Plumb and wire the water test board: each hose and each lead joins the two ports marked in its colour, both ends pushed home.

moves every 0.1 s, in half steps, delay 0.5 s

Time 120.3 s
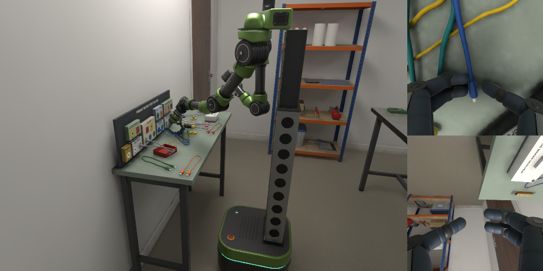C521 R565620760503580560400499506027t500478629i512521631m488521630e594615668 L452668683495600503403496476019t500519629i512483630m488482631e523595618

hold
Lt500496501i500504501m500505500
L503508497
L503508497t500496501i500504501m500505500
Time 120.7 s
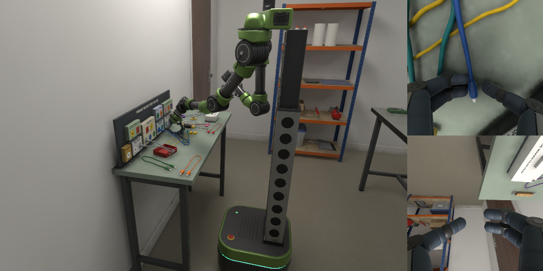C521 R565620760503580560400499506027t500478629i512521631m488521630e594615668 L452668683495600503403496475019t500519629i512483630m488482631e522595618

Lt500496501i500504501m500505500
Lt500500501i500500501m500501500
Lt500495498i500504499m500504498
Lt500490495i500507497m500507496
Lt500488492i500510495m500510494
Lt500489493i500509496m500509495
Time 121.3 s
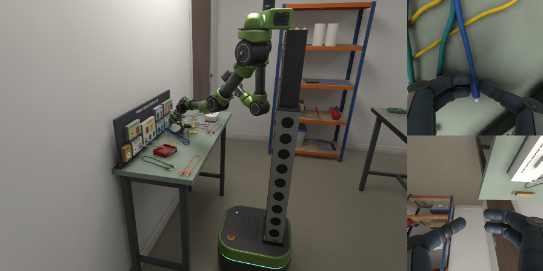C521 R565620760503580560400499506027t500478629i512521631m488521630e594615668 L452668683495600503403496475011t500515629i512486630m488487631e522594618

Lt500490494
hold
hold
hold
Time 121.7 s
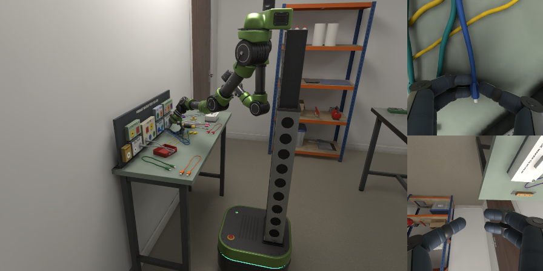C521 R565620760503580560400499506027t500478629i512521631m488521630e594615668 L452669683495600503403496475006t500512627i512488629m488489630e522594618

hold
L501496496
L503482495
L501452496
L501412498
L501408498
L503438497
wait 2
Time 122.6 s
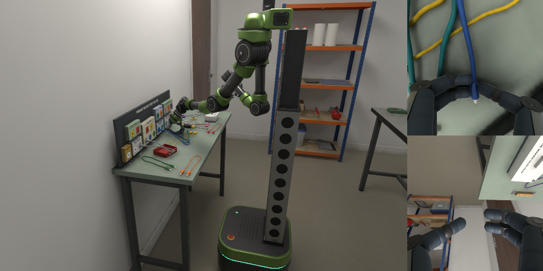C521 R565620760503580560400499506027t500478629i512521631m488521630e594616668 L453668683495600503403496475006t500511627i512488629m488489630e523595618

hold
hold
L500472492
L498446480500498500500
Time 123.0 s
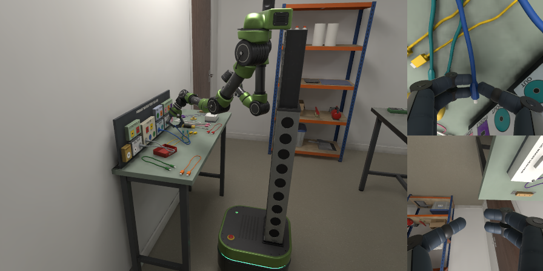C521 R565620760503580560400499506027t500478629i512521631m488521630e594615668 L453655683495600503403496475006t500511627i512488629m488489630e524597616

L494420452500486500500
L489408420502474499500
L482414391502460499500
L479428373504448501500
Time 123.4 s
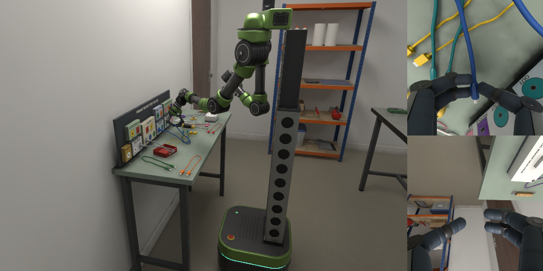C521 R565620760503580560400499506027t500478629i512521631m488521630e594615668 L452654683495600503403496475006t500511627i512488629m488489630e524597616

L476452359504440501500
L476472351504436501500
L475488347502434499500
L472502350502434499500
